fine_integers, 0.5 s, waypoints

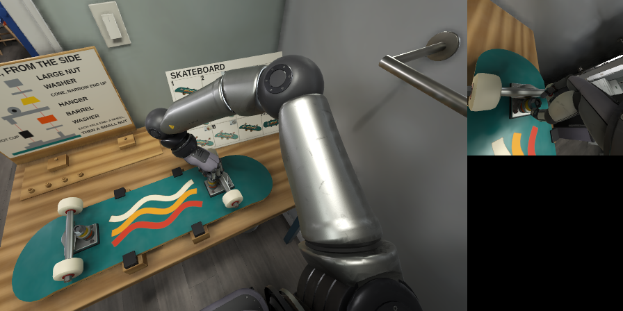R 443 -112 133, 0 0 -100, -69 -72 -1, 16, tips 13 19 105, 13 59 105, 6 36 62, -8 34 55. Base. Head -25 52. Camera 119 -33 636, 56 -26 -79, -42 -91 0
44291,-11172,13276,-29118,11671,-55,1561,1271,1949,10451,1284,5909,10538,562,3631,6195,-818,3378,5540,0,0,0,-4350,9058

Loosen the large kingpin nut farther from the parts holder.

44350,-11235,12574,-26372,17163,-9,1542,1278,1978,10442,1280,5887,10538,558,3667,6271,-822,3373,5484,6,-17,-4,-4348,9056
